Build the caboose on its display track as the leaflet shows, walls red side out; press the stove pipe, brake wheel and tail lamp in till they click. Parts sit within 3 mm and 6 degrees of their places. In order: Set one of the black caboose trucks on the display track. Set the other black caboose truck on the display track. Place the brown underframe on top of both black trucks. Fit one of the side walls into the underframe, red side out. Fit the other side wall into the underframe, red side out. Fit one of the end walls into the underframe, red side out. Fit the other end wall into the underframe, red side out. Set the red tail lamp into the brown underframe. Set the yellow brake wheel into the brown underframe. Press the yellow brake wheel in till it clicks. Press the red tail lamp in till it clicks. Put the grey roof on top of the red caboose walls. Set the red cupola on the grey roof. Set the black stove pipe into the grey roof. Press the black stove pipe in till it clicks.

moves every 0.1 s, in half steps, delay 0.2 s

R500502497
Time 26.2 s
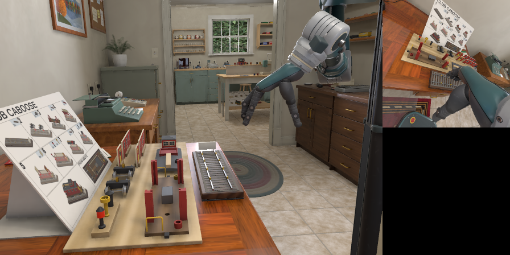C514 R547540418500600500405500532096t515488623i521606624m504606625r487607622l472604602e611514476

hold
Ri501500500r500489501l500498501
Ri502500500m501500500r500458494l502476507
Ri502500500m502500500r502437467l506446496
Rm502500500r503449447l507439468
Rr502477457l505461455
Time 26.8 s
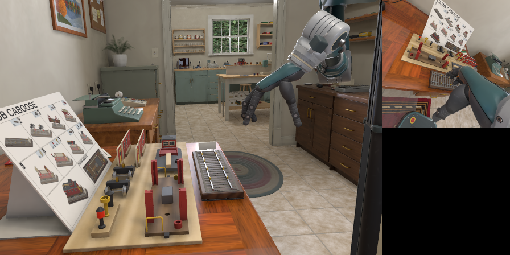C514 R547540418500600500405500532096t515488623i522605624m504606625r487577620l473589608e611514476

Rl501489465
Rr500500496l500500486
Rr500500498l501500497
Rr500500498l501500498 B499499504
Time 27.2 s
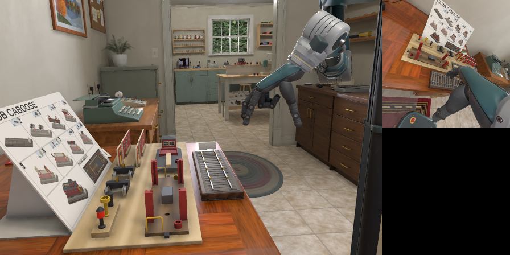C514 R547540418500600500405500532096t515488623i523606624m506606625r490539571l478538564e611514476

Rr500500498 B498497513
Rr500500498 B496493527
Rr500500498l500500498 B493489541
B491486554
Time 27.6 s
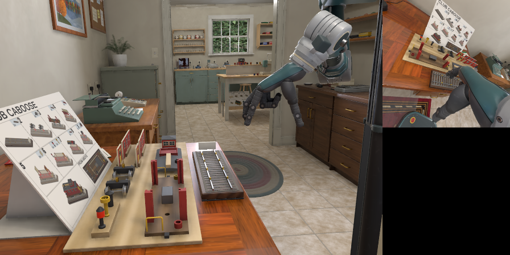C514 R549540417500600500405500530096t515488623i523606624m506606625r490539569l479538562e611514476

Rl500501499 B490483564
R501504496r500501499 B489481573
B488479578
B488479581
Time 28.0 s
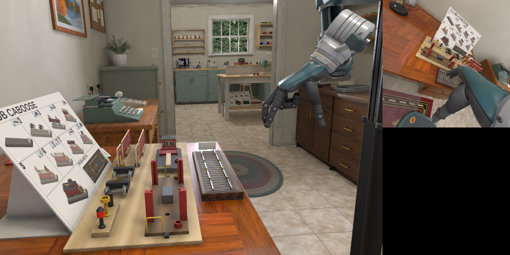C514 R561540412500600500401500515096t515488623i523606624m506606625r490539567l479539560e613514480

B488479581
B488479580
B488480575
B489482567
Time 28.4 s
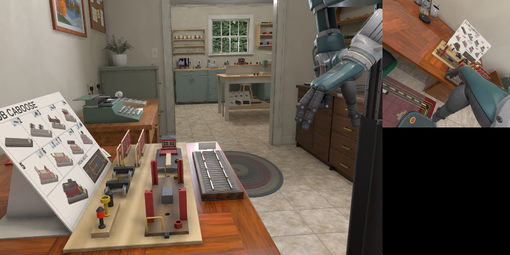C514 R579540407500600500400500492096t515488623i523606624m506606625r490540566l479539560e615514485

B491485557
B493488546
B495492533
B497496519
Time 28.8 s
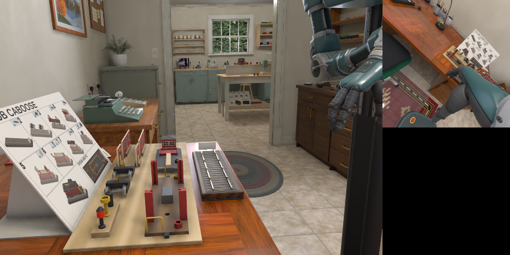C514 R595540407500600500403500475096t515488623i523606624m506606625r490540566l479539560e615514490

hold
hold
hold
hold
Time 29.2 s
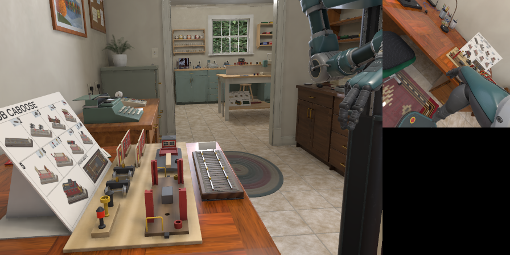C514 R599540408500600500405500470096t515488623i523606624m506606625r490540566l479539560e615514492

hold
hold
hold
hold
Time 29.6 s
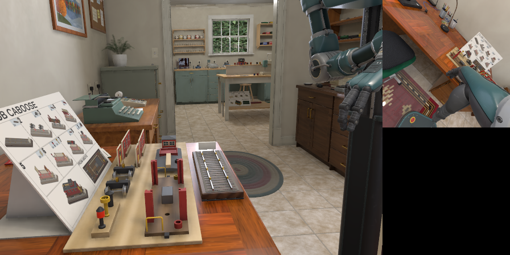C514 R598540407500600500405500470096t515488623i523606624m506606625r490540566l479539560e615514492

hold
R498504496
R491504495497500503500
R478504489495500509500
R460506485493502515500
R443506481489502522500
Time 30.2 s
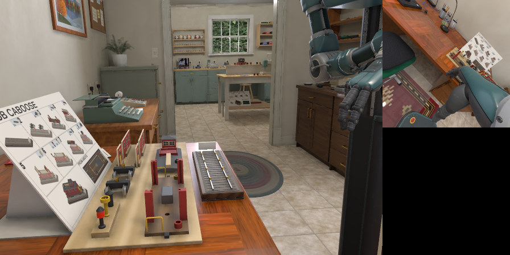C514 R598540407500600499405499470096t515488623i523606624m506606625r490540566l479539560e615514492

R424504475483500530500
R410498471479498537500
R396492468475496542500
R389484464474492546500
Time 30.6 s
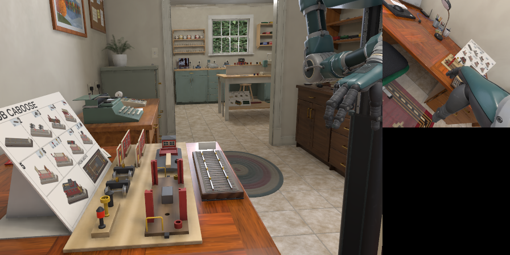C514 R587540404485599491406483471096t515488623i523606624m506606625r490540566l479539560e609514493

R380476462473486551500e420502542
R376466458474480556500e412496546
R376458458474474559500e402490548
R380452459478466560500e391482549
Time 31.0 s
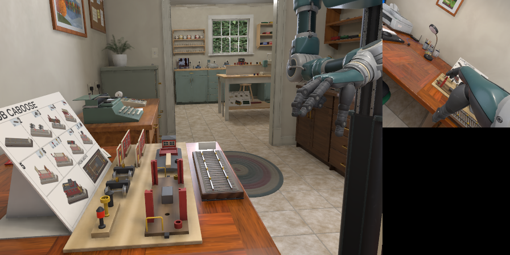C514 R564536397457586474418450472096t515488623i523606624m506606625r490540566l479539560e595515495

R386454461485458558500e387474554
R393458462492452553500e383464555
R401466466500446547500e383452555
R410478474509444536500e384442557
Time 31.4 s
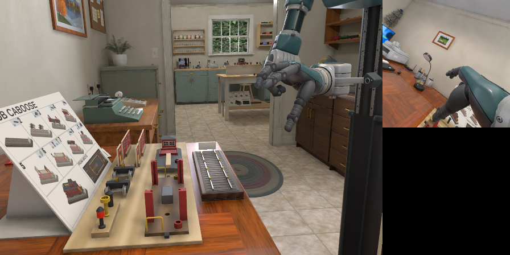C514 R542526390437562454447422468096t515488623i523606624m506606625r490540566l479539560e576511500

R416492484518444523500e389434558
R420504495525446508500e394426557
R423514508533452491500e402420554
R424520522541462477500e411416553
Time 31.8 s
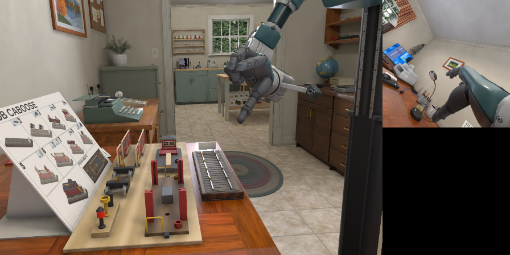C514 R520518383445545430489413452096t515488623i523606624m506606625r490540566l479539560e555501505

R425520536546476468500e422416552
R425516549547490463500e429414550
R424510559546502458500e439412548
R422502568546516458500e444412547
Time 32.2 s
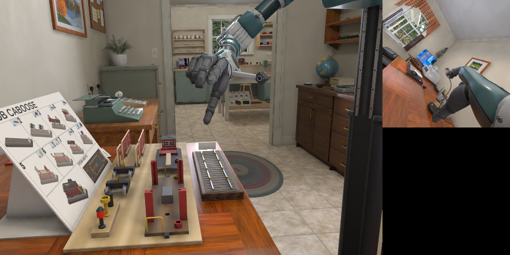C514 R506522387471568433495429430096t515488623i523606624m506606625r490540566l479539560e539486509

R418492575545528459500e452414548
R415484582541538464500e459416549
R412474588538544467500e466418547
R413466591534552472500e471422546
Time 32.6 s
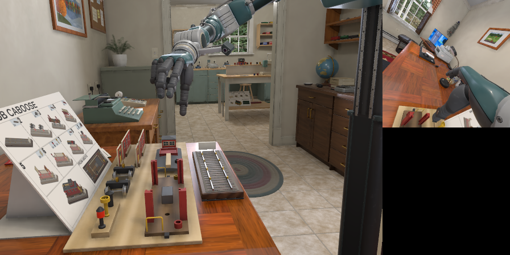C514 R490524402489591459472458414096t515488623i523606624m506606625r490540566l479539560e529472513

R414460592531556476500e477426546
R420454592525558482500e483432545
R424448590522560487500e487436544
R433444585518560491500e489438541
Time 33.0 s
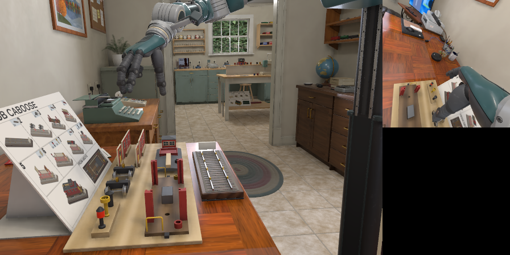C514 R472517421500599483437487423096t515488623i523606624m506606625r490540566l479539560e523457517

R440444580515556494500e495444543
R448446574510552498500e495450537
R455450566508548499500
R462454557506542502500
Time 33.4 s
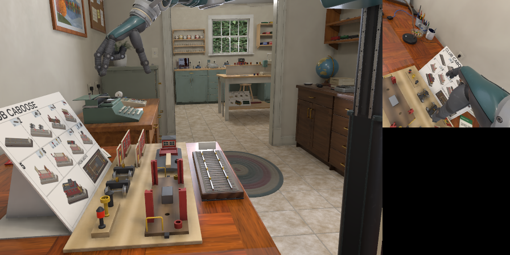C514 R457506440503600495411500454096t515488623i523606624m506606625r490540566l479539560e520446520

R470460548506534502500
R481468539503528503500
R487476528502520501500
R493486518502512501500e502486528
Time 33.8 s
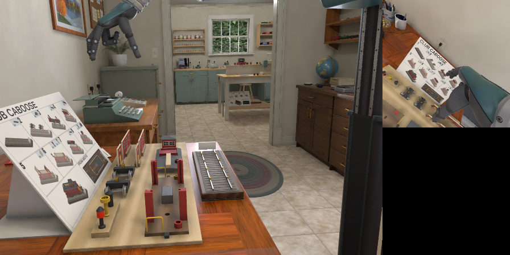C514 R449497453502600499402501482096t515488623i523606624m506606625r490540566l479539560e520439522

R496494507502506501500e504488527
Re502492523
hold
hold
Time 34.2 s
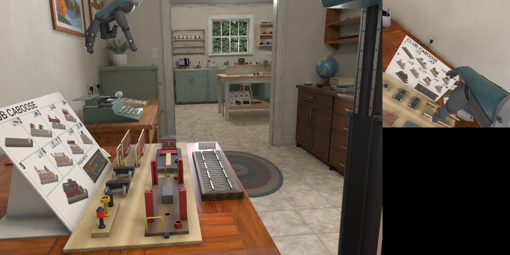C514 R446493458500600499400500493096t515488623i523606624m506606625r490540566l479539560e520437523

hold
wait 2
R505502497
hold
hold
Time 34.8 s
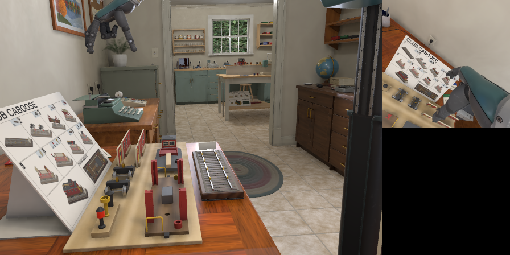C514 R447493457500600499400500493096t515488623i523606624m506606625r490540566l479539560e520437523

hold
R503502497
R503508497e504502527
R504518498e502514525
R504528498e504528527
R501536498e504534527
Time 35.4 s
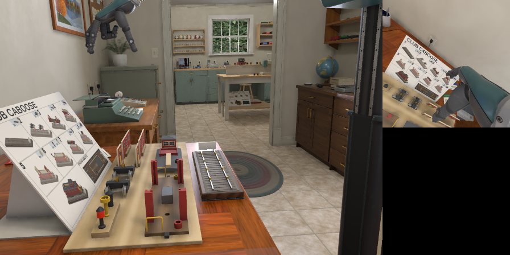C514 R447493457500600499400500493096t515488623i523606624m506606625r490540566l479539560e520437523

R503548497e503544524
R503558497e503550524
R503556497e504548527
R503554500e504546527
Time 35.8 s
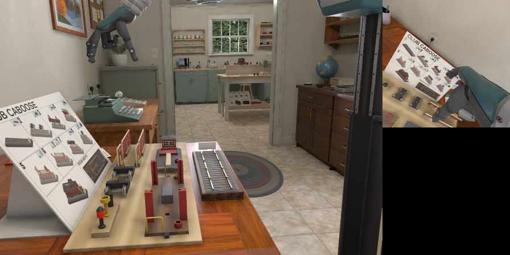C514 R447501457500600499400500493096t515488623i523606624m506606625r490540566l479539560e520444523

R504546498e504546527
R504546498e504544527
R503546497e503544524
R501548498e503544524
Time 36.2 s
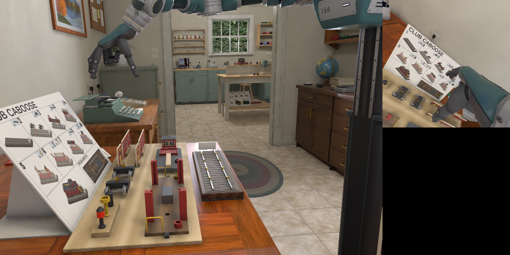C514 R447512457501600499400500493096t515488623i523606624m506606625r490540566l479539560e520454523

R501544498e503542524
R503540500e502536525
R503540500e504538527
R503544497e503544524
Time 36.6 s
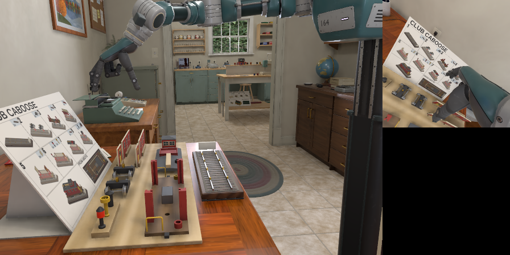C514 R447521457501600499400501493096t515488623i523606624m506606625r490540566l479539560e520463523

R503548497e503548524
R503550497e503548524
R503552500e503548524
R503546500e503542524
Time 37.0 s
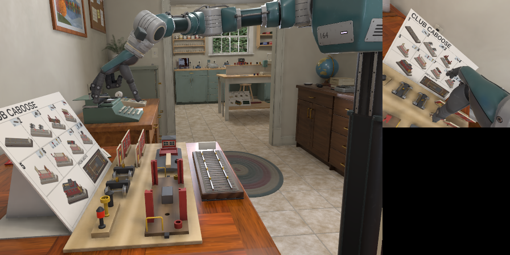C514 R447529457500600499400500493096t515488623i523606624m506606625r490540566l479539560e520472523

R501540498e503538524
R503544497e502542523
R503548497e502544523
R503548497e503546524
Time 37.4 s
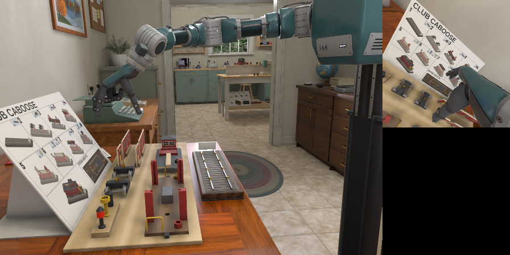C514 R447539457500600499400500493096t515488623i523606624m506606625r490540566l479539560e520481524

R501538498e503542524
R503530500e503534524
R503520500e503520524
hold
